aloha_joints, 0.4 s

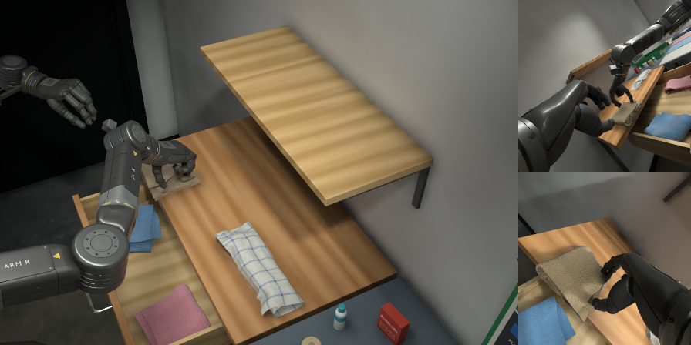R joints 86 4 -81 74 43 -68 54, 614 98 819, 6 2 -100, 94 32 7, 55, tips 15 12 125, 24 82 125, 6 82 125, -10 40 66, -21 39 60. L joints 60 93 -65 117 -2 24 82, 459 277 920, 43 -52 -74, -48 56 -67, 26, tips 15 -26 124, 24 -67 125, 6 -67 125, -10 -40 66, -22 -39 59. Torso joints 189. Base. Camera 348 -911 1771, 32 66 -68, 89 -45 -1
[1.040, 1.621, -1.130, 2.045, -0.033, 0.420, 1.435, 0.27, 0.015, -0.026, 0.124, 0.024, -0.067, 0.125, 0.006, -0.067, 0.125, -0.010, -0.040, 0.066, -0.022, -0.039, 0.059, 1.503, 0.076, -1.416, 1.286, 0.755, -1.184, 0.949, 0.58, 0.015, 0.012, 0.125, 0.024, 0.082, 0.125, 0.006, 0.082, 0.125, -0.010, 0.040, 0.066, -0.021, 0.039, 0.060, 0.189, 0.000, 0.000, 0.000]

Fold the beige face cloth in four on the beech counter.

[1.040, 1.620, -1.130, 2.045, -0.033, 0.420, 1.435, 0.27, 0.015, -0.026, 0.124, 0.024, -0.067, 0.125, 0.006, -0.067, 0.125, -0.010, -0.040, 0.066, -0.021, -0.039, 0.059, 1.488, 0.074, -1.422, 1.282, 0.739, -1.181, 0.963, 0.58, 0.015, 0.012, 0.125, 0.024, 0.082, 0.125, 0.006, 0.082, 0.125, -0.010, 0.040, 0.066, -0.021, 0.039, 0.060, 0.189, 0.000, 0.000, 0.000]
